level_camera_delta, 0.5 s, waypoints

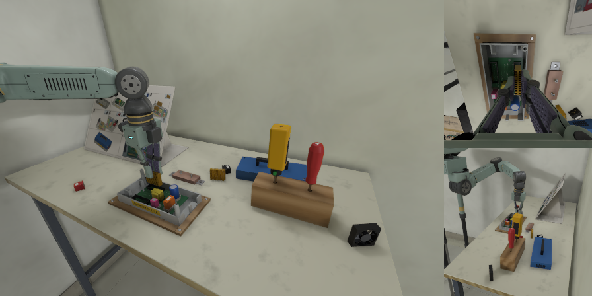R -212 303 494, 0 100 1, 44 -1 90, 11. Base. Camera 1182, -1 43 90, 100 3 0

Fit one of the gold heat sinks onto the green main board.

R500524499501500500489 B500500500
